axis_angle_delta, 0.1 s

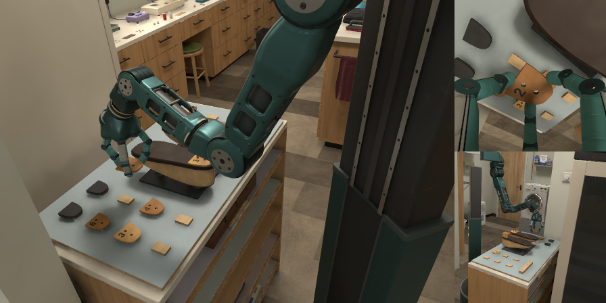R 374 -359 134, 1 0 -100, -78 63 -1, 49, tips 0 -32 152, 29 17 152, -29 17 152. Base. Camera 351 427 664, -24 -79 -57, -94 33 -5

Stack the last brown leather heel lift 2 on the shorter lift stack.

position: -4.5 0.6 2.5; rotation: 0.14 0.69 -0.71 0.7; gripper: 3.5; thumb: 0.0 1.0 -0.3; index: -1.5 -0.8 -0.5; middle: 1.6 -0.9 -0.5
base: 0.0 0.0 0.0
